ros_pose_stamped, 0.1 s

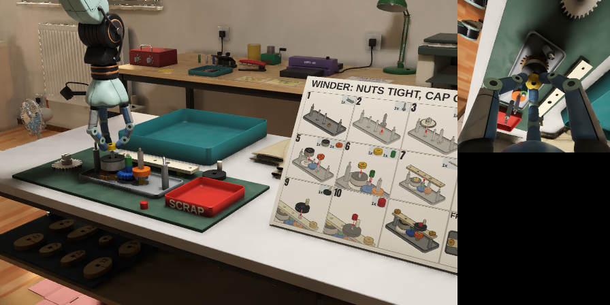R 487 49 96, 0 0 -100, 100 0 0, 22, tips 0 -20 146, 16 9 146, -16 9 146. Base. Camera -369 -826 460, 80 52 -31, 54 -84 -1
pose: {position: {x: 0.4872, y: 0.0493, z: 0.0963}, orientation: {x: -0.707, y: -0.707, z: 0.001, w: 0.002}}
gripper: {position: 0.0219}
thumb: {thumb_x: 0.0000, thumb_y: -0.0196, thumb_z: 0.1463}
index: {index_x: 0.0162, index_y: 0.0090, index_z: 0.1462}
middle: {middle_x: -0.0164, middle_y: 0.0092, middle_z: 0.1462}
base: {forward: 0.0000, left: 0.0000, turn_left: 0.000}

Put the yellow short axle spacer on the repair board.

pose: {position: {x: 0.4698, y: 0.0612, z: 0.0933}, orientation: {x: -0.707, y: -0.707, z: 0.001, w: 0.002}}
gripper: {position: 0.0072}
thumb: {thumb_x: 0.0000, thumb_y: -0.0119, thumb_z: 0.1431}
index: {index_x: 0.0051, index_y: 0.0029, index_z: 0.1410}
middle: {middle_x: -0.0064, middle_y: 0.0041, middle_z: 0.1412}
